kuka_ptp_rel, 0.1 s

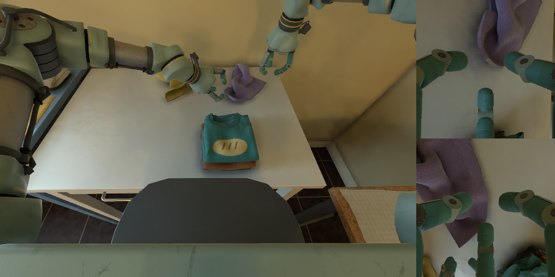R joints 115 25 -125 67 -89 83 9, 653 -227 940, 18 0 -98, -98 0 -18, 31, tips 0 -24 146, 20 12 146, -20 12 146. L joints 103 20 -120 91 -109 24 27, 626 -44 873, 43 -58 -69, 42 -54 73, 41, tips 0 29 146, 25 -14 146, -25 -14 146. Torso joints 261. Base. Head 0 54. Camera 100 0 1286, 58 0 -82, 0 -100 0

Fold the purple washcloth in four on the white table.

R: GRIP(31.7)
L: PTP_REL {A1 -0.49, A2 -0.27, A3 0.05, A4 -0.38, A5 -0.52, A6 -0.11, A7 0.33}
L: GRIP(41.8)
